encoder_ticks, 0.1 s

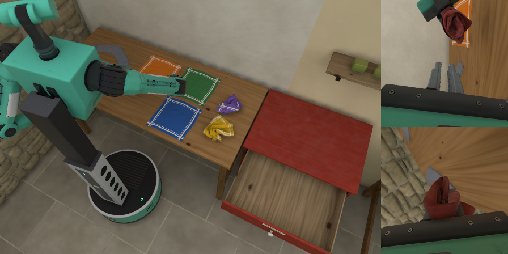R joints 44 28 -99 90 -142 7 -72, 457 64 946, 21 81 -55, -32 -48 -82, 19. L joints -42 14 -13 117 122 -4 142, 345 158 1017, 90 -37 -25, -19 21 -96, 13. Torso joints 938. Base. Camera -537 -849 2385, 48 20 -85, 34 -94 -4
2552,2363,923,3071,436,2133,1232,19,1574,2210,1901,3379,3433,2000,3663,13,938,0,0,2048

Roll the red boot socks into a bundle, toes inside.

2574,2375,893,3083,440,2170,1223,16,1574,2210,1901,3379,3433,2000,3663,13,938,0,0,2048
